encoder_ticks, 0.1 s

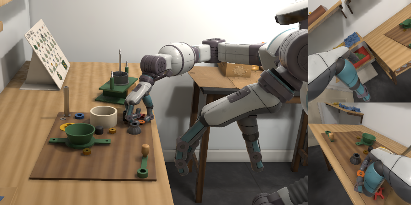R joints 103 63 -72 115 85 -52 20, 683 -167 6, -18 24 -95, 82 57 -1, 10, tips 24 36 132, 26 77 134, 9 54 90. L joints 37 75 43 112 81 -100 12, 547 602 289, 0 0 -100, -100 0 0, 119, tips 21 13 152, 30 -130 154, 6 -130 154. Torso joints 284. Base. Camera 714 1248 665, -5 -93 -37, -100 4 5
3222,2764,1226,3358,3016,1456,2271,10,24,36,132,26,77,134,9,54,90,2465,2906,2537,3326,2973,913,2187,119,21,13,152,30,-130,154,6,-130,154,284,0,0,2048

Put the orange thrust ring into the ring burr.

3223,2765,1227,3359,3017,1454,2272,0,24,42,130,27,70,132,9,54,86,2465,2906,2538,3326,2973,913,2187,119,21,13,152,30,-130,154,6,-130,154,284,0,0,2048
